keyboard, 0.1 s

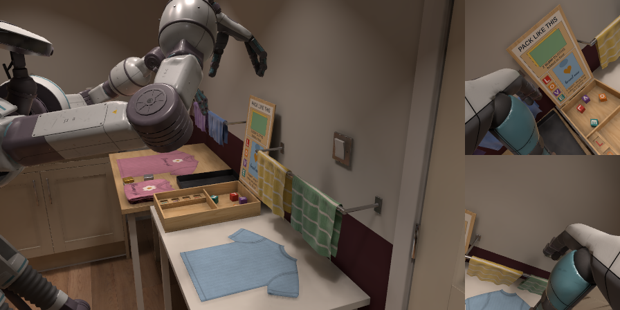R 9 127 1196, 1 100 0, 99 -1 13, 119, tips 21 -14 152, 30 130 154, 6 130 155. L -198 345 1655, -1 100 0, -99 0 -13, 119, tips 21 14 152, 30 -130 154, 6 -130 154. Base. Camera 1543, 0 31 95, 100 1 0

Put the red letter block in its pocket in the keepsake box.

L> d5 B -5 0 0.0
